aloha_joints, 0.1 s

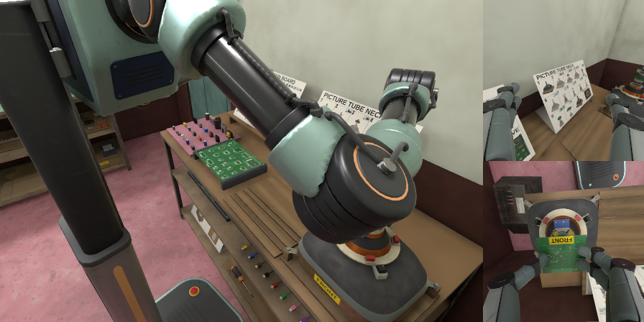R joints -5 57 109 57 -95 -62, 397 -444 338, 1 -1 -100, 20 98 0, 44, tips 0 -33 145, 12 28 146, -12 29 146. L joints 19 13 79 85 -64 15, 633 132 414, 50 -84 -20, -86 -51 0, 126, tips 0 75 145, 12 -74 147, -12 -74 147. Torso joints 886. Base. Camera -156 -602 760, 55 62 -56, 73 -68 -4
[0.330, 0.219, 1.373, 1.477, -1.122, 0.259, 1.00, 0.000, 0.075, 0.145, 0.012, -0.074, 0.147, -0.012, -0.074, 0.147, -0.089, 0.994, 1.901, 0.987, -1.652, -1.089, 0.35, 0.000, -0.033, 0.145, 0.012, 0.028, 0.146, -0.012, 0.029, 0.146, 0.886, 0.000, 0.000, 0.000]

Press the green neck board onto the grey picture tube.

[0.333, 0.216, 1.373, 1.473, -1.123, 0.263, 1.00, 0.000, 0.075, 0.146, 0.012, -0.074, 0.147, -0.012, -0.074, 0.147, -0.094, 0.993, 1.898, 0.987, -1.647, -1.090, 0.35, 0.000, -0.030, 0.145, 0.012, 0.032, 0.148, -0.012, 0.032, 0.147, 0.885, 0.000, 0.000, 0.000]
